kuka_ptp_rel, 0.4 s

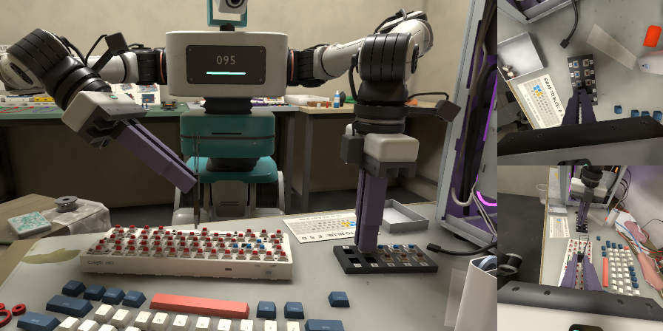R joints 85 36 -81 77 -58 59 -58, 577 -34 120, 10 76 -64, 99 -6 8, 14. L joints 103 28 -115 65 -72 79 124, 586 231 31, 0 0 -100, 100 4 0, 6. Torso joints 205. Base. Camera 1025 47 270, -96 2 -27, 1 100 1

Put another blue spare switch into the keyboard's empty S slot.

R: GRIP(0.0)
L: PTP_REL {A1 0.28, A2 0.00, A3 0.08, A4 -0.03, A5 0.10, A6 0.32, A7 -0.02}
L: GRIP(0.0)
